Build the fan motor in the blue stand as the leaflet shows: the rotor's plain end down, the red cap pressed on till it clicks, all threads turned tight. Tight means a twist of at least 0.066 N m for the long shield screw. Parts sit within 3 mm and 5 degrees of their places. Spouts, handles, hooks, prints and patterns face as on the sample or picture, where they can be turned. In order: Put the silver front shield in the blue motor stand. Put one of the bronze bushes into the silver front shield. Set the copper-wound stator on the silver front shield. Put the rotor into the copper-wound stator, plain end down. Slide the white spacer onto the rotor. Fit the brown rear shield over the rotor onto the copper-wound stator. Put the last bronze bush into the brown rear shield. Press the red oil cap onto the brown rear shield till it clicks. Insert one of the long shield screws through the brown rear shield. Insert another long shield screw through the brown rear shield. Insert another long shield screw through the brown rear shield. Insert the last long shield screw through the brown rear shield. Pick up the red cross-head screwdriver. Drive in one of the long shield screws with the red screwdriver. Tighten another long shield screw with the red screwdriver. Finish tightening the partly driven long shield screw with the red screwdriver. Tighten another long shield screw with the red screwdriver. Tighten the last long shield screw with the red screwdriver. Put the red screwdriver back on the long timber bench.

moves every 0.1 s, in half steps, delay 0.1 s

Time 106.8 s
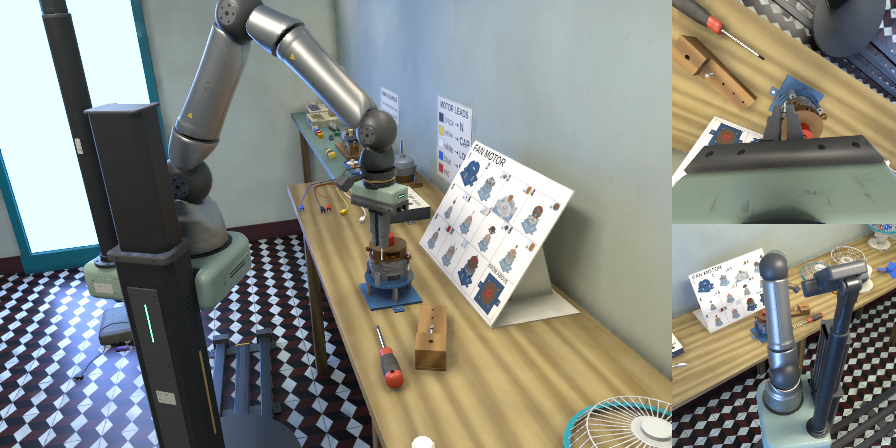C522 R515618501500600500426500567007e451506538

R491492510500480500500
R494496507500486500500
R498500506
R501504502
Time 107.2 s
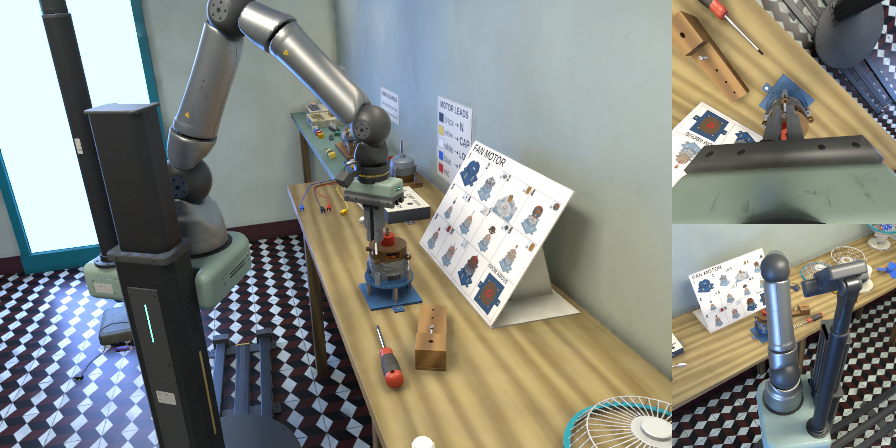C522 R513617504500600500417500556007e449505539

R502504501
hold
hold
R500510500501500496500
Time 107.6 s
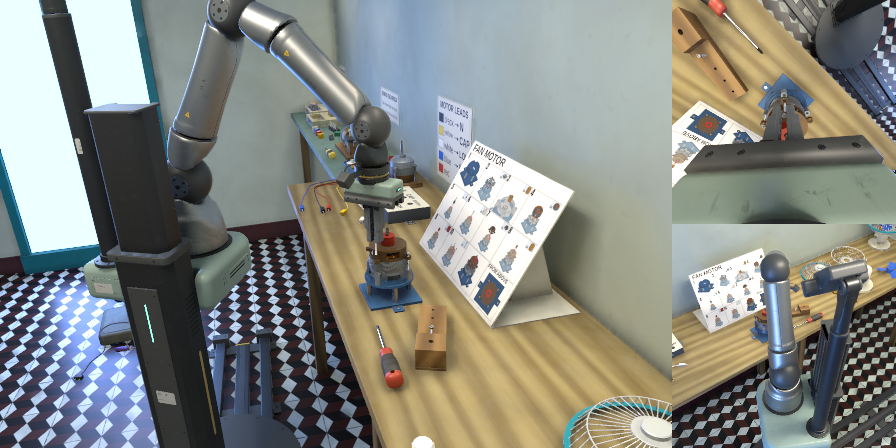C522 R513617504500600500417500556007e450505539

R499520498500500494500
R497522497499500496500
R498520499
R502522501
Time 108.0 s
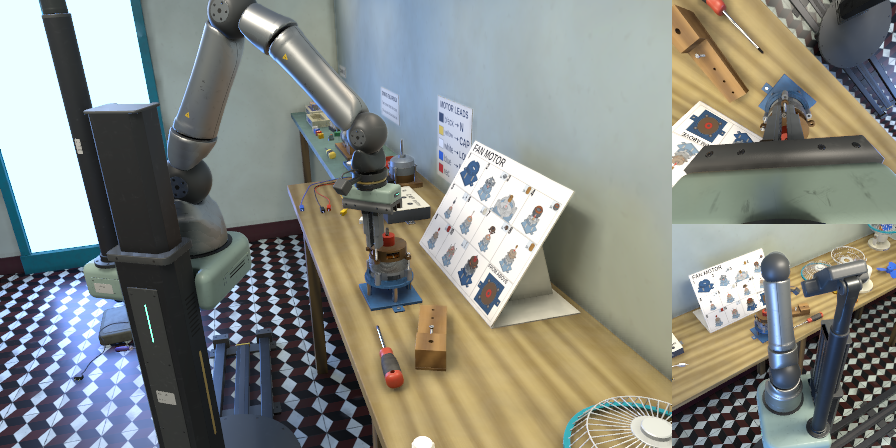C522 R513621503503600500417503556007e451505538

R502526501
R500526500
R500522500
R500514500
